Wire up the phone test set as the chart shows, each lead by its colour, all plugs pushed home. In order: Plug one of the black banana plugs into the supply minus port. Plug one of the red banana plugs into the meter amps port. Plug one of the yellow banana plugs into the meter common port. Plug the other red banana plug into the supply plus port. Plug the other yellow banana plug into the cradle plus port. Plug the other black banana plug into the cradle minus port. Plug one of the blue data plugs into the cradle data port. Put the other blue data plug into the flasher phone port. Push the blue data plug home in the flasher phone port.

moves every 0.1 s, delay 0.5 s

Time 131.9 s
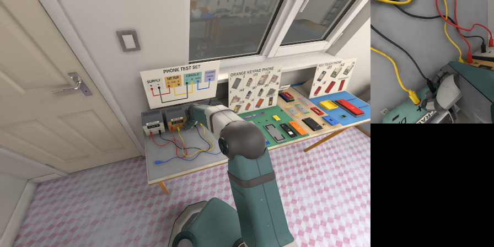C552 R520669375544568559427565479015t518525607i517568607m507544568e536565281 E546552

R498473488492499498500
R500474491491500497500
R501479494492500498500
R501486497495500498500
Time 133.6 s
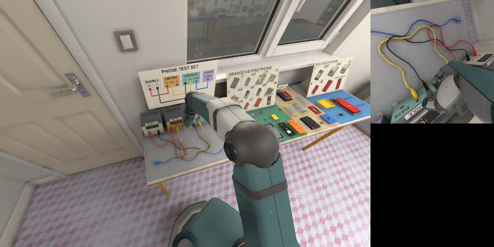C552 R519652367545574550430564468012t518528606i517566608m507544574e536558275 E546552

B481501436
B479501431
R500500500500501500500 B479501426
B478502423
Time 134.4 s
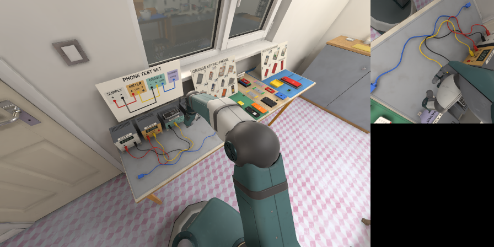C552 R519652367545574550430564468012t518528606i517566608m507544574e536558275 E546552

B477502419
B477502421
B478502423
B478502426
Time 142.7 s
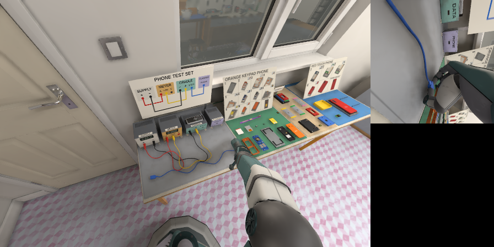C552 R589674332563576518473500596004t518532605i519561608m507544571e541569239 E613552

R496482491
R499491495
Rm500501499
R500500500
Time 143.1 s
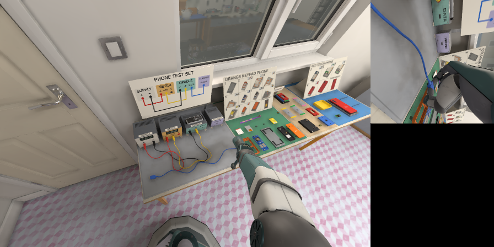C552 R588664330563576518472500596004t518533606i518560608m507544567e539562234 E613552

hold
R500499500
B502500502
B506500506
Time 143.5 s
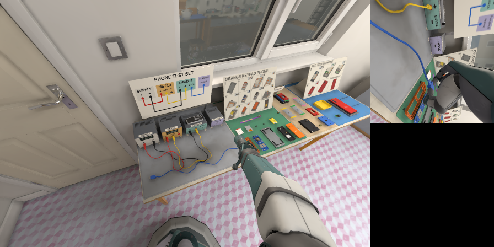C552 R587656326563576518472500596004t518533606i518560608m507544564e536556229 E613552

B512500511
B516500515
B520500519
B525500523
R499500500 B530501527
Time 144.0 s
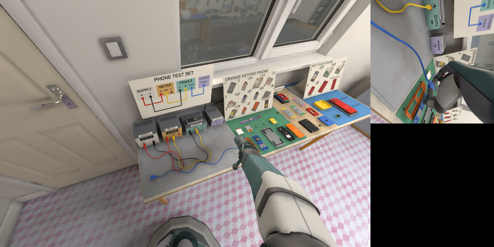C552 R587656326563576518472500596005t518533606i518560608m507545563e536556229 E613552

B534501531
B538501534
R500500500t499502499 B542501538
B545502542
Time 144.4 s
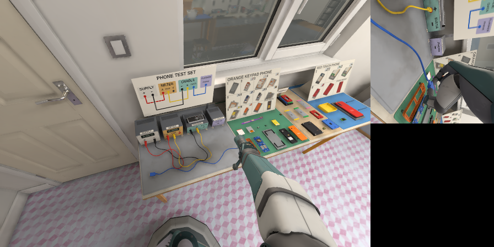C552 R587656326563576518472500596005t518533606i518560608m507545563e536556229 E613552

B549502546
B552502548
R500500500 B556503552
B559503556
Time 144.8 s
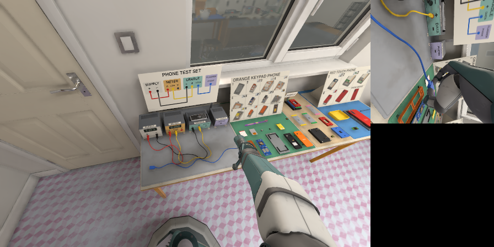C552 R586656326563576518472500596005t518533606i518560608m507545563e538556229 E613552

R500500500500500500500 B562503556
R500500500 B564504558
B567504562
B569504563
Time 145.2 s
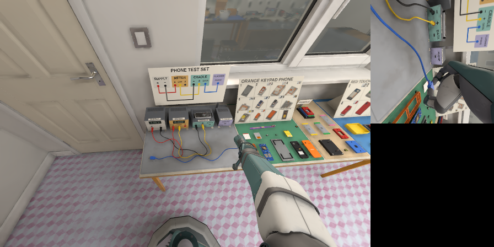C552 R586656326563576518472500596005t518533606i518560608m507545563e536556229 E613552

B570504564
B572505566
B573505567
B574505567
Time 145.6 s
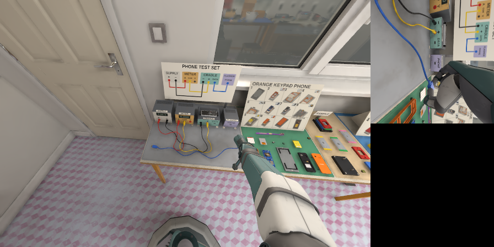C552 R586656326563576518472500596005t518533606i518561608m507545563e536556229 E613552

B574505568
B574505568
B575505568
B575505568
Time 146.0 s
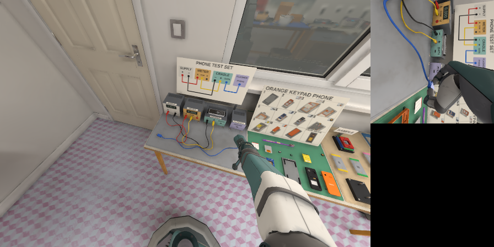C552 R586656326563576518472500596005t518533606i518560608m507545563e536556229 E613552

B574505568
B572505567
B571505565
B571505564
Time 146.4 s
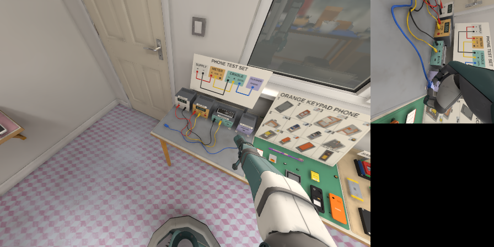C552 R586656326563576518472500596005t518533606i518561608m507545563e536556229 E613552

B569505562
B566505560
B564504558
B562504554
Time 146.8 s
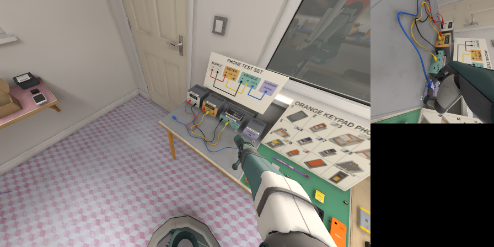C552 R586656326563576518472500596005t518533606i518560608m507545563e536556229 E613552

Rt499502499i502494496 B559504552
Ri501494496 B556503549
B553503545
B550503543
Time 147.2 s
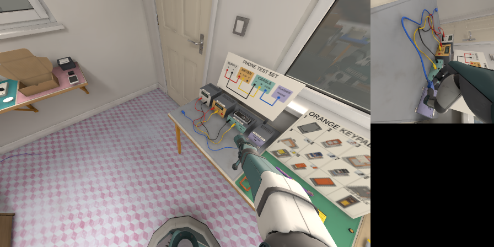C552 R586656326563576518472500596005t518533606i518560608m507545563e536556229 E613552

R500500500 B546502539
B542502534
B538501531
B534501527
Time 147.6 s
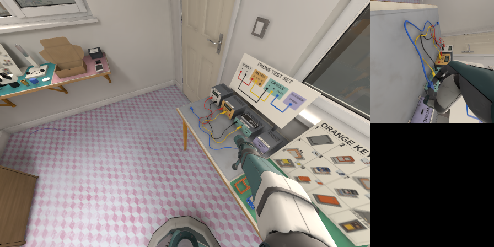C552 R586656326563576518472500596005t518533606i519560608m507545563e536556229 E613552

B530501524
R500499500 B525501520
B521500515
R501500499 B517500512
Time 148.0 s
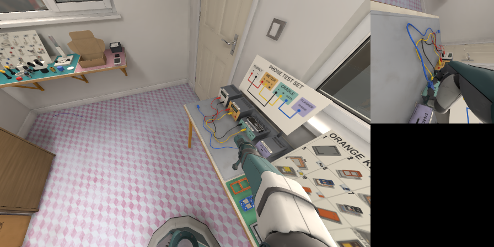C552 R586656326563576518472500596005t518532606i518560608m507545563e537556229 E613552

R501500499 B512500509
B507500506
hold
hold
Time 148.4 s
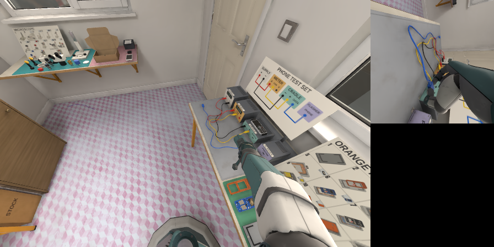C552 R586656326563576518472500596005t518532606i518560608m507545563e536556229 E613552

hold
R499498506501500501500 B500500500
R499495513502501502500
R500493521503502503500
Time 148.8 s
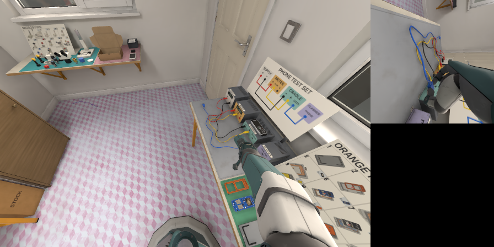C552 R587656326563576518472500596005t518532606i518560608m507545563e536556229 E613552

R503492528504503504500
R511499528504504504500
R519506523503504502500
R520509514502503501500t499503499i501493496
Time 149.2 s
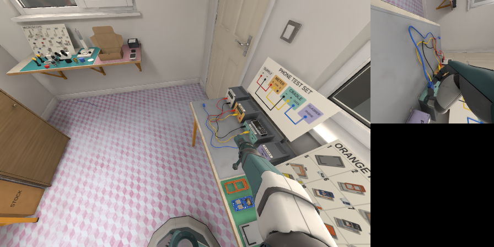C552 R587656327563576518473499596005t518532606i518560608m507545563e536556230 E613552

R515508507501502500500t500504499i502492496
R508505502t499503499i501493496m500500499
Rt499502499i501494496
hold
